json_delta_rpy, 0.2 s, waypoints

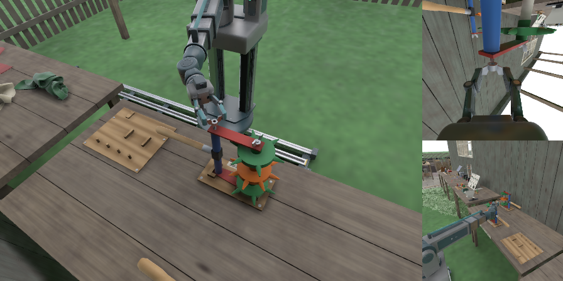R 754 397 1038, 64 77 0, -77 64 -3, 42. Base. Camera 1124 645 1465, -53 -38 -76, -51 86 -7

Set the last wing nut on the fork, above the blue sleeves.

{"arm": {"position": {"x": 0.4, "y": -1.0, "z": -4.0}, "rotation": {"roll": 0.2, "pitch": -0.5, "yaw": 0.0}, "grip": 0.34}}
